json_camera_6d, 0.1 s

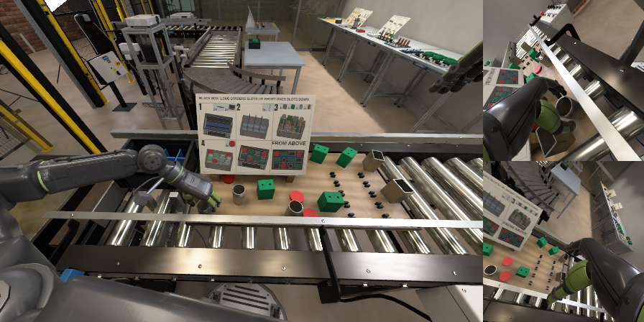R 356 -96 256, 0 68 73, 18 -72 67, 96, tips 15 -12 123, 21 106 124, 4 106 125, -13 107 122, -28 104 102. L -128 148 539, 1 68 74, -99 -11 12, 59, tips 15 -10 125, 24 -84 125, 6 -84 126, -10 -40 66, -21 -39 59. Base. Head 10 47. Camera 558, 0 -68 -73
{"right": {"position": [0.356, -0.096, 0.256], "rotation": [-0.985, -0.128, 0.119, 0.175, -0.719, 0.673], "gripper": 0.096, "thumb": [0.015, -0.012, 0.123], "index": [0.021, 0.106, 0.124], "middle": [0.004, 0.106, 0.125], "ring": [-0.013, 0.107, 0.122], "little": [-0.028, 0.104, 0.102]}, "left": {"position": [-0.128, 0.148, 0.539], "rotation": [-0.161, 0.727, -0.668, -0.987, -0.112, 0.116], "gripper": 0.059, "thumb": [0.015, -0.010, 0.125], "index": [0.024, -0.084, 0.125], "middle": [0.006, -0.084, 0.126], "ring": [-0.010, -0.040, 0.066], "little": [-0.021, -0.039, 0.059]}, "base": [0.000, 0.000, 0.000], "head": [0.175, 0.819]}

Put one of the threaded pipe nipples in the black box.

{"right": {"position": [0.355, -0.096, 0.257], "rotation": [-0.985, -0.128, 0.120, 0.175, -0.719, 0.672], "gripper": 0.096, "thumb": [0.015, -0.012, 0.123], "index": [0.021, 0.106, 0.124], "middle": [0.004, 0.106, 0.125], "ring": [-0.013, 0.107, 0.122], "little": [-0.028, 0.104, 0.102]}, "left": {"position": [-0.128, 0.148, 0.539], "rotation": [-0.161, 0.727, -0.668, -0.987, -0.112, 0.116], "gripper": 0.049, "thumb": [0.015, -0.015, 0.125], "index": [0.024, -0.079, 0.125], "middle": [0.006, -0.079, 0.126], "ring": [-0.010, -0.040, 0.066], "little": [-0.021, -0.039, 0.059]}, "base": [0.000, 0.000, 0.000], "head": [0.175, 0.819]}
